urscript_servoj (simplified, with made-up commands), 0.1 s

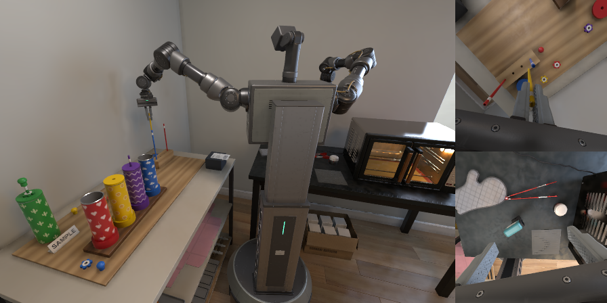R joints 126 38 -130 87 -76 29 133, 564 -386 1185, 0 0 -100, 0 -100 0, 110. L joints -21 127 -30 73 -56 50 106, 292 755 1171, -14 -6 -99, -41 91 0, 7. Torso joints 843. Base. Camera -940 254 1532, 90 2 -43, 2 -100 0
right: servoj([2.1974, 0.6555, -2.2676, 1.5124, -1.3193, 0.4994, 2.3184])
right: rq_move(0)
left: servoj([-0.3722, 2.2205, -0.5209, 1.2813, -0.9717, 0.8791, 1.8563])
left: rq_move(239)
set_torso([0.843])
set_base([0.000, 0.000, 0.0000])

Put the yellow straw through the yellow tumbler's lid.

right: servoj([2.1974, 0.6565, -2.2682, 1.5120, -1.3190, 0.4989, 2.3172])
left: servoj([-0.2822, 2.2011, -0.6637, 1.2141, -1.0072, 0.9291, 1.7912])
left: rq_move(244)
set_base([0.000, 0.000, 0.0002])
